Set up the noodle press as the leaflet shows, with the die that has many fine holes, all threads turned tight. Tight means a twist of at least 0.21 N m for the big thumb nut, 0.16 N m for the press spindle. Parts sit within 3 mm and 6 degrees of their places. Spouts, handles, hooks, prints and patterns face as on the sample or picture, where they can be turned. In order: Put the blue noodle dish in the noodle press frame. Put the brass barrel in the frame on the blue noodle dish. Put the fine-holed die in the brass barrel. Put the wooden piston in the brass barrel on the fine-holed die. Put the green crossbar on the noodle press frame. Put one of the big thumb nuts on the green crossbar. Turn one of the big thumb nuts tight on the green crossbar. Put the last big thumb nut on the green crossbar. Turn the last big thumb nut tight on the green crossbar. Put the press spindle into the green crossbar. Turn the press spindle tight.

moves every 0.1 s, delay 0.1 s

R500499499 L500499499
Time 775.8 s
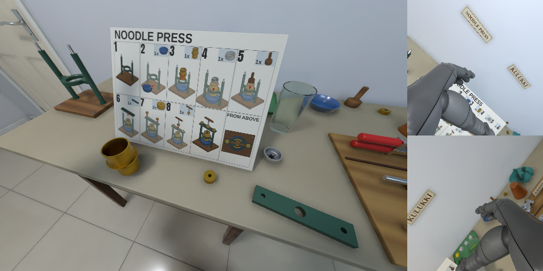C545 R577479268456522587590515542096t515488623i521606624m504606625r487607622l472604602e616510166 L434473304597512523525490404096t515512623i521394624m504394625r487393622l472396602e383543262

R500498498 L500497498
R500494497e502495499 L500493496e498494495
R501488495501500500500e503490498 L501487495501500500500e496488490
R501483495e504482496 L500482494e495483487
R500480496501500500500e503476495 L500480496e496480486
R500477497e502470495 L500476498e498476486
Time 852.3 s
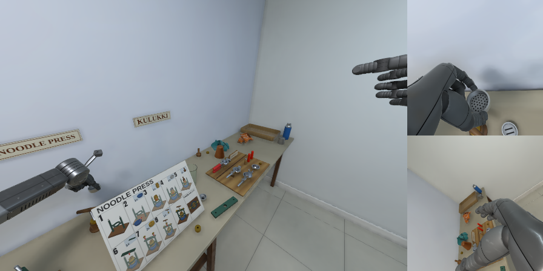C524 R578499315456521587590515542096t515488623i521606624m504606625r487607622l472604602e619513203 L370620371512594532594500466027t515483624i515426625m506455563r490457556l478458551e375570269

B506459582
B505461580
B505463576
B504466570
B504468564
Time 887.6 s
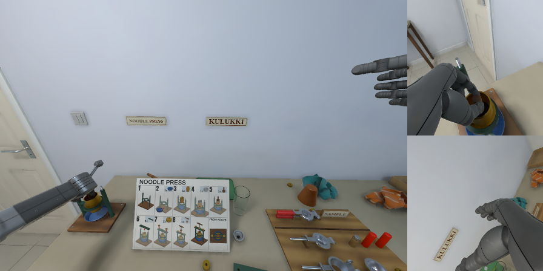C524 R578500315456521587590515542096t515488623i521606624m504606625r487607622l472604602e618513203 L362632371495589545599510490003t516465623i516440625m506455563r490457556l478458551e377576271

L505505487519499506500
L505507489517499505500
L504507493509500504500
L502506498500500502500
L499504505490500499500
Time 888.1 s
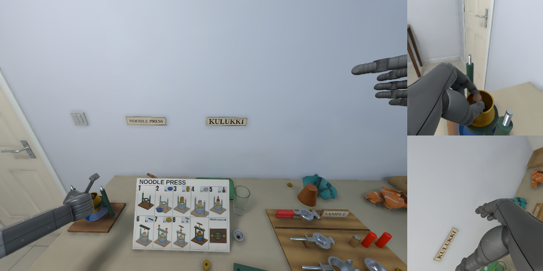C524 R578500315456521587590515542096t515488623i521606624m504606625r487607622l472604602e618513203 L363632367488574566598521494002t517464622i516439626m506455563r490457556l478458551e373579263

L497504509485500496500
L498503509485500496500
L499503507489500498500
hold
L501503502497500500500t501469485
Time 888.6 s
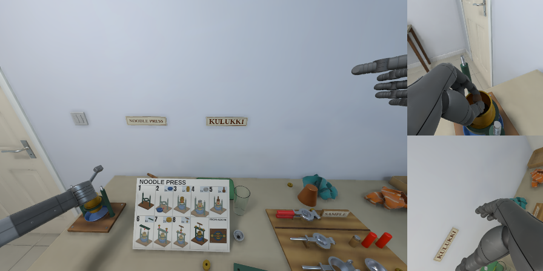C524 R578500315456521587590515542096t515488623i521606624m504606625r487607622l472604602e618513203 L363633370491586551598515491002t517465622i516440625m506455563r490457556l478458551e375578268

hold
hold
hold
L500501501t500483494i503519493
L500500500t501500500i500501500
L500499501t500501500i500499500
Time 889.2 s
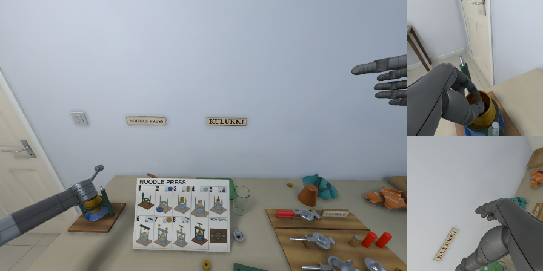C524 R578500315456521587590515542096t515488623i521606624m504606625r487607622l472604602e618513203 L363632370491586550598515490003t516465623i516439626m506455563r490457556l478458551e375578269

L500499501t500501500i500499500
L501497501t500501499i500499499
L501495500t500502500i500498500
L501490500t499508500i499493499m500502503r500501504l500501503
L501485500t499508502m500501503
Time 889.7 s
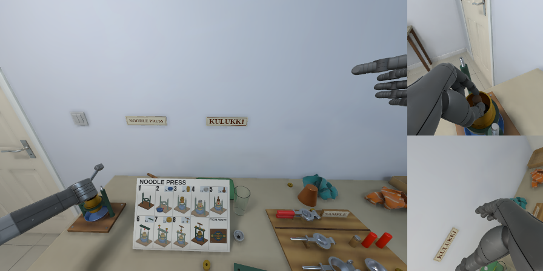C524 R578499315456521587590515542096t515488623i521606624m504606625r487607622l472604602e619513203 L363631369491586549598515491008t516468623i516435626m506455563r490457556l478458551e375577268

L503477498i499496500m500501507r500502507l501502506
L507472494m500501507l500501503e494487493
L512467489m500501504r500499503l500500503
L515467485i500501500m500500503r500500502l500500502
L515470486m500500502r500500502
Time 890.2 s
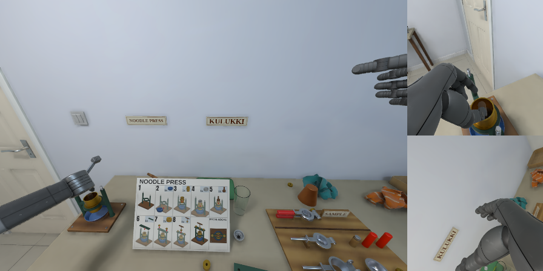C524 R578499315456521587590515542096t515488623i521606624m504606625r487607622l472604602e619512203 L366619366491586550598515491017t515476624i515430626m506457571r490459563l478460557e373573266

L512477489r500501502
L507486494m500499502l501500501
hold
hold
Ll500501501
hold
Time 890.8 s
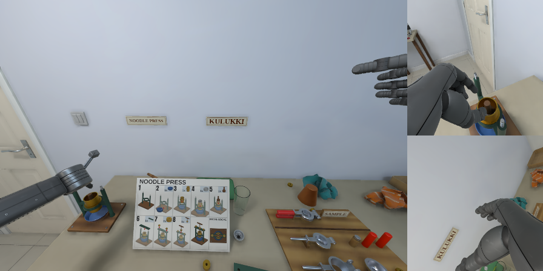C524 R578499315456521587590515542096t515488623i521606624m504606625r487607622l472604602e618512203 L370611362491586550598515491018t515476624i515430626m507456574r490460566l479460559e371570263

Lt500501500i500499500m500500501
Lt500508502i501490502m499499510
Lt499521502i504477502m498491532
Lt500530500i504474500m497459547
Lt500527497i507477497m499442538
Li506486496m502457517
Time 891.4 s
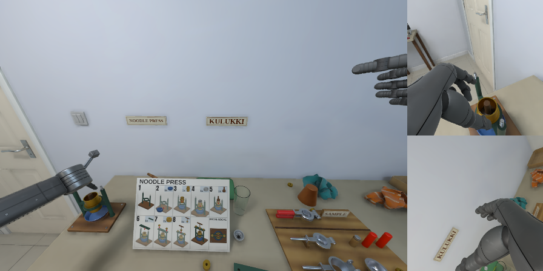C524 R578499315456521587590515542096t515488623i521606624m504606625r487607622l472604602e618512203 L370611362491586550598515491068t515501626i519404627m504433618r490460566l478461559e371570263

Li504493498m503474501
Lm502489499
hold
hold
hold
L505499496t500490501i500506501m500506500
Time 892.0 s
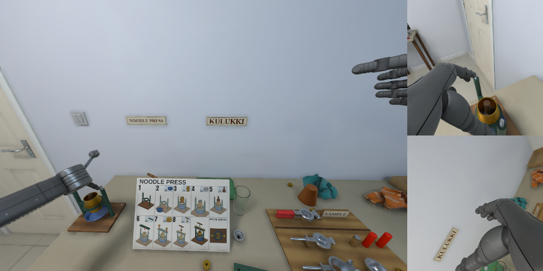C524 R578499315456521587590515542096t515488623i521606624m504606625r487607622l472604602e618512203 L370611362491586550598515491096t515512623i524394624m507394625r490460566l478461559e371570263

L510499490499502500500t500485501i500511501m500512500
L517499484499503501500t500485501i500512501m500512500
L522500480499505501500t500488500i500511500m500512500
L532502479498507502500t500488500i500511500m500512500
L539505479497509502500t500494500i500510500m500512500
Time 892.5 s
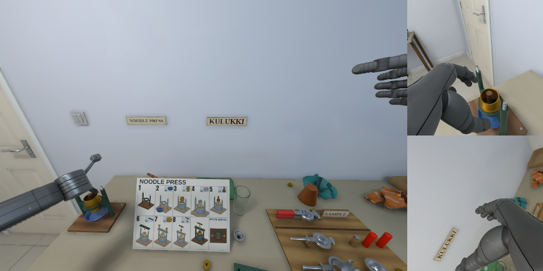C524 R578499315456521587590515542096t515488623i521606624m504606625r487607622l472604602e618512203 L377611356493587549598516485068t515493624i523410626m507410625r490460566l478461559e370569259

L548509481496511503500t500495500i500504500m500505500
L551512484496513503500i500504500m500505500e503501507
L555513487495514503500i500501500m500502500e505503513
L554513489495514503500t501486498i500508499m500508498r500500498l501499498
L554514489495514503500t500499500i500501500m500501500r500500501l501500500
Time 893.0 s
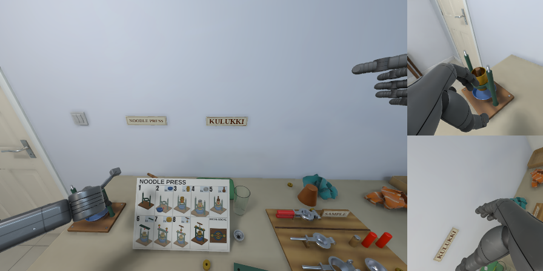C524 R578499315456521587590515542096t515488623i521606624m504606625r487607622l472604602e618512203 L401616347498590544592520465052t515486624i523419626m506420625r490460566l478461559e370570260

L554513488496514503500i500501500r500500501
L555513488496514502500l500500501
L554513489496514502500
L554514489495514503500e520513528
L553513489495513503500e523512530
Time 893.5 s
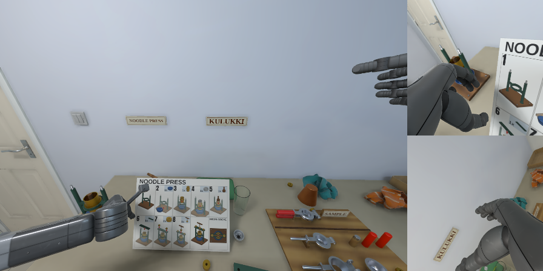C524 R578499315456521587590515542096t515488623i521606624m504606625r487607622l472604602e618512203 L428623341503593538580520443049t515485624i523421626m507421625r490460566l479461559e376577271

L554513489496513503500e527513531
L554514489496514503500e529515529
L555514489496514503500e532515529
L554513489495514503500e533516527
L553513488496514503500e536514526
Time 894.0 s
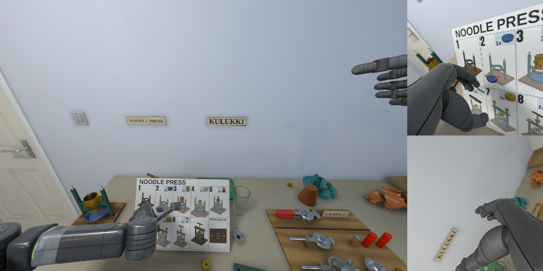C524 R578500315456521587590515542096t515488623i521606624m504606625r487607622l472604602e618512203 L456630335506595530563520425050t515485624i523421626m507421625r490460566l479461559e390584286

L554514488496514503500e538513525
L553513489496513502500e540511523
L553513489495513502500
L554513488495514503500
L554514488496514503500e545511515
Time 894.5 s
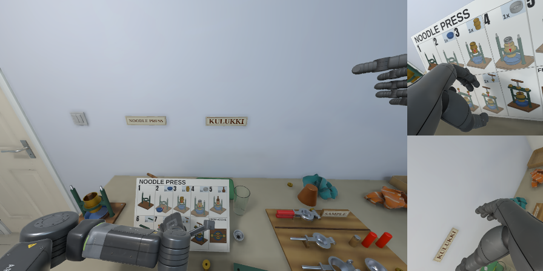C524 R578499315456521587590515541096t515488623i521606624m504606625r487607622l472604602e618512203 L482637329507598521543516411050t515485624i523421626m507421625r490460566l479461559e409590298

L553513488496514503500e544508513
L554513488496514502500e545506511
L553513488496514502500e544506508
L552512489496513502500e544506505
L553513488496514503500e545505503
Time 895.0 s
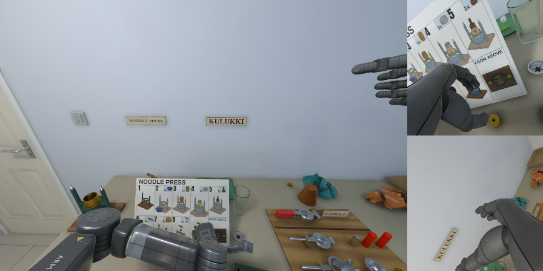C524 R578499315456521587590515541096t515488623i521606624m504606625r487607622l472604602e618512203 L510644322506599513519511403050t515485624i523421626m507421625r490460566l479461559e431595304

L553513488496514503500e545504500
L553513488496514503500
L552512489496513502500e542515489
L548512489496512502500e537524483
L543510490496511501500e533527479
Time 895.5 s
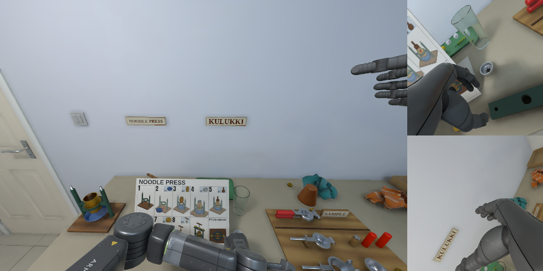C524 R577500315456521587590515541096t515488623i521606624m504606625r487607622l472604602e617512203 L536651316502600504496504400050t515485624i523421626m507421625r490460566l479461559e453598304

L535508492497509501500e528521481
L527506494499507501500
L519504496499505501500
L513503498499504500500
hold
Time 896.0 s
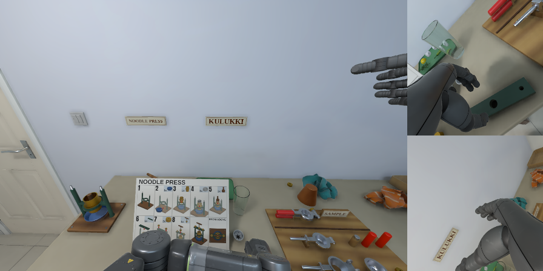C524 R577499315456521587590515542096t515488623i521606624m504606625r487607622l472604602e617512203 L551654313499600500483500402050t515485624i523421626m507421625r490460566l479461559e467606296

hold
L499499500
L499499500
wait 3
L497499501
hold
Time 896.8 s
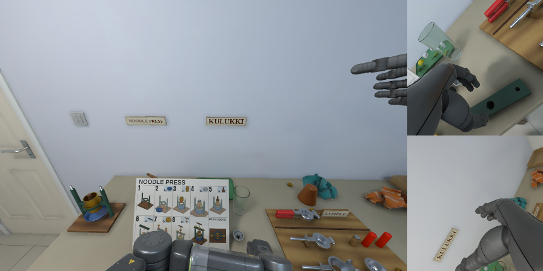C524 R577499315456521587590515542096t515488623i521606624m504606625r487607622l472604602e617512203 L552655312500600500481500402050t515485624i523421626m507421625r490460566l479461559e468606296

hold
hold
hold
L499506500
L499513500e501510492
L499521500e501518487
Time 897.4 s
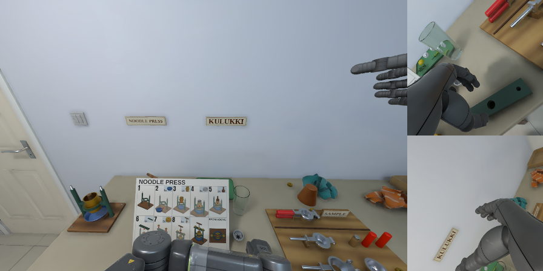C524 R577499315456521587590515542096t515488623i521606624m504606625r487607622l472604602e617512203 L552655313500600500481500402050t515485624i523421626m507421625r490460566l479461559e467606296

L499525500e501517486
L499526500e501514489
L499522501e501512489
L499516500e501513489
L499510500e501510490
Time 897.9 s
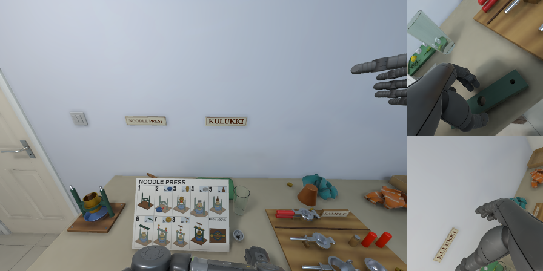C524 R577499315456521587590515542096t515488623i521606624m504606625r487607622l472604602e617512203 L552667313500600500481500402050t515485624i523421626m507421625r490460566l479461559e467614290

Le501505494
L499501501
hold
hold
Lt500496500i500503500m500503500
Lt500494500i500505500m500505500
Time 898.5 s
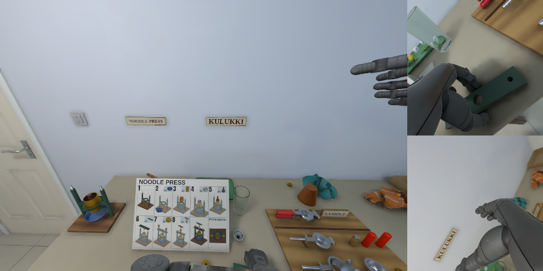C524 R577500315456521587590515542096t515488623i521606624m504606625r487607622l472604602e617512203 L552670313500600500481500402049t515485624i523421626m506421625r490460566l479461559e467617288

Li500505500m500505500
Lt500495500i500505500m500505500
Lt500496500i500505500m500505500
Lt500496500i500506500m500505500
Lt500495500i500503500m499500500
